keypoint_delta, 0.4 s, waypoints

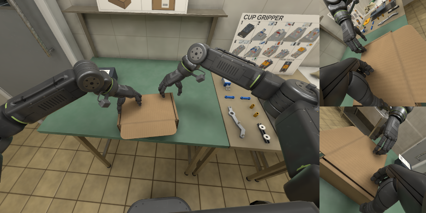R 51 420 414, 5 100 0, -100 5 -6, 55, tips 12 6 105, 18 73 106, 3 74 105, -10 73 102, -23 75 92. L -121 414 336, -6 100 -4, -83 -7 -55, 74, tips 12 4 105, 18 -82 106, 3 -83 106, -10 -82 102, -23 -82 88. Base. Camera 1358, 0 77 63, 100 0 0

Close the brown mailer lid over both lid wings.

R499502501506500500497501501t500501500i499501500m500500500r500500500l500500500 L495483489503501500494501497t500500500i500500500m501501500r500500500l500500501 B500500500
